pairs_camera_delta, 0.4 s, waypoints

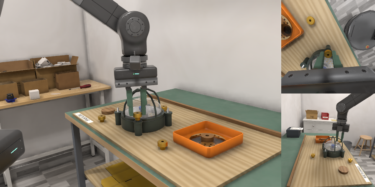R -9 47 710, 5 97 24, -99 8 -11, 23. Camera 298, -5 -97 -24

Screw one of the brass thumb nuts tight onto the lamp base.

position x=+1 y=+1 z=+1 rotation rx=+2.7 ry=+51.7 rz=+12.5 grip=-23
